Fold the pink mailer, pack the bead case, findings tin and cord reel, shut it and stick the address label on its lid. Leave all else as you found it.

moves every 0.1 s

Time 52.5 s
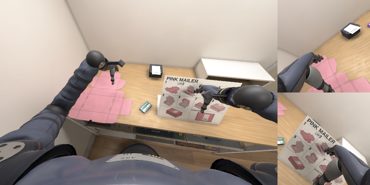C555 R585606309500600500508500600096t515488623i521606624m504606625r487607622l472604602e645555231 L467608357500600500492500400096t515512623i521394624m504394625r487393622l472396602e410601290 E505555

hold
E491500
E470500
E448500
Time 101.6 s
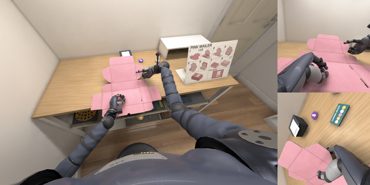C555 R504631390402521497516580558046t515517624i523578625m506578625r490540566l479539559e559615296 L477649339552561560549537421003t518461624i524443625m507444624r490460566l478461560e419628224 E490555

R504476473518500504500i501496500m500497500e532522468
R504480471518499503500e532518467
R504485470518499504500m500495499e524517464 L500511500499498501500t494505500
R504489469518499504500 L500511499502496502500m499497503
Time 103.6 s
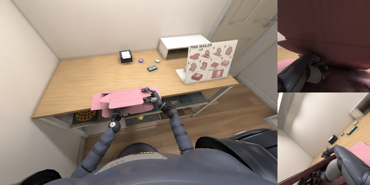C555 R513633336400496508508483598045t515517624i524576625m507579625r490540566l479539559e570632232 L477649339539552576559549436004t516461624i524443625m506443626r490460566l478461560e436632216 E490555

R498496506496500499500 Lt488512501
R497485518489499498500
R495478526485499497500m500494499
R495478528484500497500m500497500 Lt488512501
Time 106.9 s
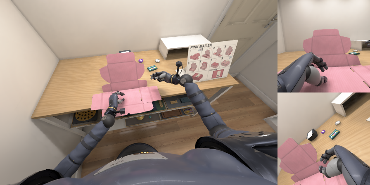C555 R531621365406535505516531594011t515534625i524560625m506560625r490540566l479539559e603617269 L476643341543566562537549421015t507473625i524443625m506443626r490460566l478461560e420628225 E490555

R511503476514497488500t500504500i500497500m500497500 L498498506492515510500t509489499
R511502475514497488500t501507498i499495499m500495499 L499499506492514510500t506493499
R511502474514497488500t500502500i500498500m500498500 L499499506492514511500
R511502474514497488500t501508497i499495498m500496498r500500499 L499498506492514511500
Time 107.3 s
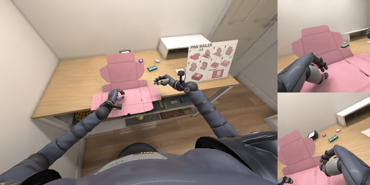C555 R536622356413549509516510598002t515539624i523556625m506556625r490540566l479539559e610615258 L476643343543577546515544412006t514464624i524443625m506443626r490460566l478461560e403617240 E490555

R511503475514497487500t500498501i501501501m500501501r500500501 L498498506492514511500t501499500
R511503475514497487500i500501500m500501500 L499499506492514510500
R509504473514497488500m500502501r500500501 L499499507492514510500
R505507471514497488500i500501500 L499499507492515511500e486461537
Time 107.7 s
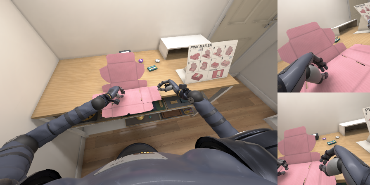C555 R541625344425563519511484598004t515537624i523556625m506557625r490540566l479539559e616611244 L475643345536589526487533407006t515463624i524443625m506443626r490460566l478461560e394603255 E490555

R495513468514499490500 L500498506492515511500e490460536
R482520465513501492500 L500498506492514510500e495462534
R472524464513502494500 L499499506492514510500
R467526464512502496500 L499499506492514510500
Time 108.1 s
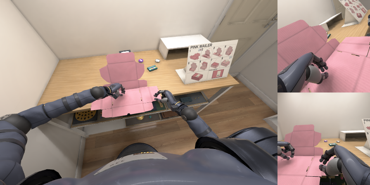C555 R535632331432566531509465593005t515537625i524557625m506557625r490540566l479539559e606617224 L475643347527596511465520408005t515463624i524443625m506443626r490460566l478461560e391587270 E490555

R466527464511502497500 L500499506492514511500
R467527465511502497500 L501500506492514511500
R467528465511502496500 L501501506492514511500
R466528465511502496500 L501503506492514510500
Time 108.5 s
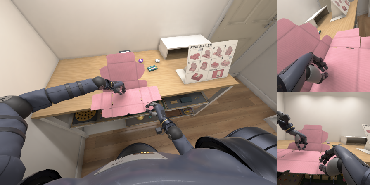C555 R519645314438563546510448585005t515537625i524557625m506557625r490540566l479539559e586618204 L474644349509599494443500418005t515463624i524443625m506443626r490460566l478461560e395574282 E490555

R466529466511502497500 L501512505493511508500
R467531469510502497500 L501527503496507506500
R469536478508501498500 L501528501498504503500
R471541492505500499500 L499517499
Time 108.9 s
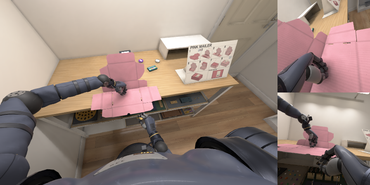C554 R505659304441558556510436576005t515537625i524557625m506557625r490540566l479539559e569617196 L475649352502599489435493424002t515463624i523446624m506446623r490460566l478461560e402575288 E490555

R476538513e483519525 Lm501496502
R482525535e489523536 Li500497502m501496503
R490504534498500499500e494516526 Li500496502m501495503
R496482513498501497500 Lm501494504
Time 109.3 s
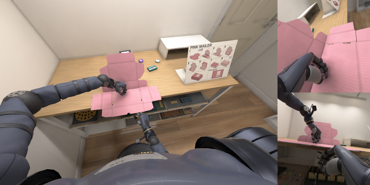C555 R499667313441558557509436576005t515537625i524557625m506557625r490540566l479539559e563624207 L475649352502599489435493424002t515464625i523447624m506447623r490460566l478461560e402575288 E490555

R500468497497501496500 Li501494502m501493504
R500463496497500494500 Li501493502m501492504
R499462503497498493500 Li501492502m501491504
R497463510496497491500 L497516497498500502500m501491504
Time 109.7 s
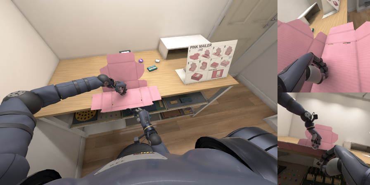C554 R499651313447566553503439579003t515537625i524557625m506554624r490540566l479539559e560620200 L475649352502599489435493424003t515463624i523446624m506446623r490460566l478461560e402575288 E490555

R496466517495496490500m501503501e492505508 Lt500499500i502492503m501490505
R494470524493496488500m501504501e497515525 Li502491503m501490505
R494478530491494487500m501505502e507523545 Lm501489505
R494485533490492487500e518527563 Lm501489505
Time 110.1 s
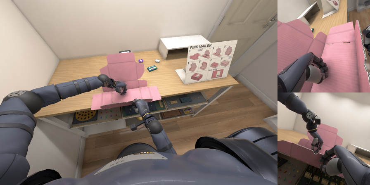C554 R497641321455578544489446584003t515537625i524557625m506554624r490540566l479539559e559625210 L475649352502599490435493424002t515463624i523446625m506446624r490460566l478461560e402574289 E490555

R494491533490491488500m500506502e525525575 Li502490503m501488506
R494497532490491488500m500506502e524517579
R494503530489492487500m500507502e518509576 Lt500501500i502489503m500487506
R495508527488494486500e510502569 Lm500486506
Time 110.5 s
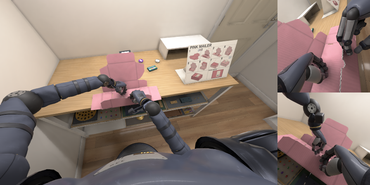C554 R495638333467591525468465588004t515537625i524557625m506556624r490540566l479539559e567633241 L475649352501599490435493424003t515463624i523445625m506446624r490460566l478461560e402574289 E490555

R495514526488495486500m500506502e506497563 Li502488503
R494521527490497486500e506492560 Lm501485506
R496521523493499489500m500507503e505491545
R500518515495500493500m501513506 Li503488503m501485506
